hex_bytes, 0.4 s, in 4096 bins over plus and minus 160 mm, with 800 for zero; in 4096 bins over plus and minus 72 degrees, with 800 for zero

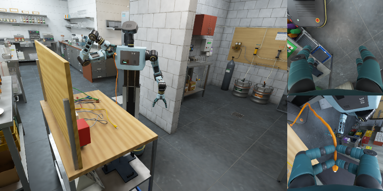R -235 203 1377, 71 65 26, 61 -76 22, 0, tips 19 -7 110, 19 9 111, -19 8 109, -19 -8 109. L 204 706 1429, 0 100 0, 100 0 -6, 112, tips 19 66 131, 19 -66 131, -19 -66 131, -19 66 131. Base. Camera 1540, 2 39 92, 100 -5 0

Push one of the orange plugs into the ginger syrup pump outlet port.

5A47016F1800800800FFF800800800800800800800800800800800800800800800800800800000800800800800800800800800800800800800800800800
